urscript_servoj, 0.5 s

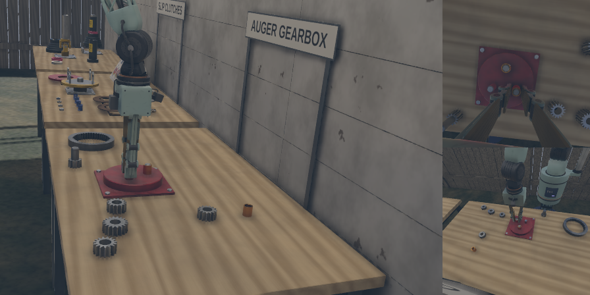R joints 22 38 119 0 23 -22, 644 -249 64, 0 0 -100, 0 -100 0, 30. Torso joints 105. Camera 393 -1559 546, 35 89 -29, 93 -34 10
servoj([0.3855, 0.6642, 2.0720, -0.0017, 0.4050, -0.3833])
rq_move(211)
set_torso([0.105])

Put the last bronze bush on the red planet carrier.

servoj([0.3857, 0.6402, 2.0663, -0.0018, 0.4341, -0.3835])
rq_move(189)
